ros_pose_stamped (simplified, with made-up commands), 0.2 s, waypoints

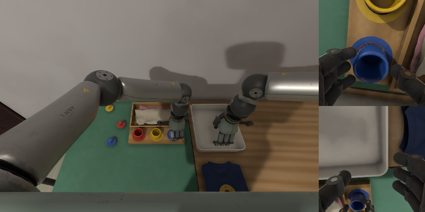R 410 -277 174, 0 2 -100, -100 -1 0, 59, tips 0 -39 145, 23 38 147, 0 38 146, -23 37 146. L 474 -85 71, -1 1 -100, 99 10 -1, 57, tips 0 37 145, 23 -30 146, 0 -38 147, -23 -31 146. Base. Camera 128 -3 799, 58 0 -82, 0 -100 0
right_pose: {position: {x: 0.4105, y: -0.2766, z: 0.1735}, orientation: {x: -0.710, y: 0.704, z: 0.004, w: 0.007}}
right_gripper: {position: 0.0594}
right_thumb: {thumb_x: 0.0000, thumb_y: -0.0393, thumb_z: 0.1449}
right_index: {index_x: 0.0230, index_y: 0.0381, index_z: 0.1466}
right_middle: {middle_x: 0.0000, middle_y: 0.0378, middle_z: 0.1464}
right_ring: {ring_x: -0.0230, ring_y: 0.0374, ring_z: 0.1464}
left_pose: {position: {x: 0.4741, y: -0.0850, z: 0.0706}, orientation: {x: -0.671, y: -0.742, z: -0.003, w: 0.007}}
left_gripper: {position: 0.0570}
left_thumb: {thumb_x: 0.0000, thumb_y: 0.0367, thumb_z: 0.1448}
left_index: {index_x: 0.0230, index_y: -0.0298, index_z: 0.1457}
left_middle: {middle_x: 0.0000, middle_y: -0.0380, middle_z: 0.1467}
left_ring: {ring_x: -0.0230, ring_y: -0.0309, ring_z: 0.1463}
base: {forward: 0.0000, left: 0.0000, turn_left: 0.000}

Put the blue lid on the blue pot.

right_pose: {position: {x: 0.4104, y: -0.2767, z: 0.1735}, orientation: {x: -0.710, y: 0.704, z: 0.004, w: 0.007}}
right_thumb: {thumb_x: 0.0000, thumb_y: -0.0394, thumb_z: 0.1446}
right_index: {index_x: 0.0230, index_y: 0.0383, index_z: 0.1466}
right_middle: {middle_x: 0.0000, middle_y: 0.0381, middle_z: 0.1464}
right_ring: {ring_x: -0.0230, ring_y: 0.0377, ring_z: 0.1461}
left_pose: {position: {x: 0.4741, y: -0.0852, z: 0.0811}, orientation: {x: -0.671, y: -0.742, z: -0.002, w: 0.007}}
left_gripper: {position: 0.0654}
left_thumb: {thumb_x: 0.0000, thumb_y: 0.0414, thumb_z: 0.1446}
left_index: {index_x: 0.0230, index_y: -0.0387, index_z: 0.1466}
left_middle: {middle_x: 0.0000, middle_y: -0.0417, middle_z: 0.1466}
left_ring: {ring_x: -0.0230, ring_y: -0.0393, ring_z: 0.1467}
